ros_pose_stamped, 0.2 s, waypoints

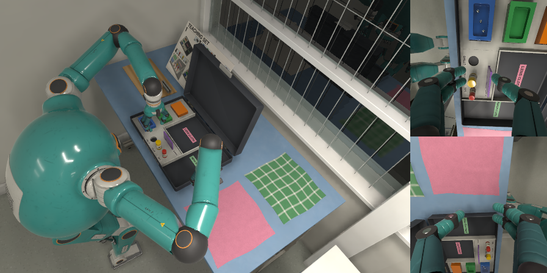R 385 -319 176, 1 0 -100, -100 0 -1, 50, tips 0 -34 145, 12 33 147, -12 33 147. L 370 56 121, -1 2 -100, 100 -1 -1, 45, tips 0 32 145, 12 -31 146, -12 -30 147. Base. Camera 42 -706 1129, 38 47 -80, 83 -55 7
right_pose: {position: {x: 0.3846, y: -0.3190, z: 0.1763}, orientation: {x: -0.706, y: 0.708, z: 0.000, w: 0.004}}
right_gripper: {position: 0.0500}
right_thumb: {thumb_x: 0.0000, thumb_y: -0.0343, thumb_z: 0.1452}
right_index: {index_x: 0.0115, index_y: 0.0329, index_z: 0.1467}
right_middle: {middle_x: -0.0115, middle_y: 0.0329, middle_z: 0.1467}
left_pose: {position: {x: 0.3698, y: 0.0557, z: 0.1206}, orientation: {x: -0.711, y: -0.703, z: -0.004, w: 0.009}}
left_gripper: {position: 0.0451}
left_thumb: {thumb_x: 0.0000, thumb_y: 0.0317, thumb_z: 0.1454}
left_index: {index_x: 0.0115, index_y: -0.0306, index_z: 0.1464}
left_middle: {middle_x: -0.0115, middle_y: -0.0303, middle_z: 0.1468}
base: {forward: 0.0000, left: 0.0000, turn_left: 0.000}

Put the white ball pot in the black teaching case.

right_pose: {position: {x: 0.3850, y: -0.3187, z: 0.1762}, orientation: {x: -0.705, y: 0.709, z: -0.001, w: 0.003}}
right_gripper: {position: 0.0501}
right_thumb: {thumb_x: 0.0000, thumb_y: -0.0350, thumb_z: 0.1454}
right_index: {index_x: 0.0115, index_y: 0.0332, index_z: 0.1467}
right_middle: {middle_x: -0.0115, middle_y: 0.0332, middle_z: 0.1467}
left_pose: {position: {x: 0.4177, y: 0.2010, z: 0.1227}, orientation: {x: -0.711, y: -0.703, z: -0.003, w: 0.014}}
left_gripper: {position: 0.0450}
left_thumb: {thumb_x: 0.0000, thumb_y: 0.0321, thumb_z: 0.1453}
left_index: {index_x: 0.0115, index_y: -0.0311, index_z: 0.1464}
left_middle: {middle_x: -0.0115, middle_y: -0.0306, middle_z: 0.1467}
base: {forward: 0.0001, left: -0.0003, turn_left: 0.000}
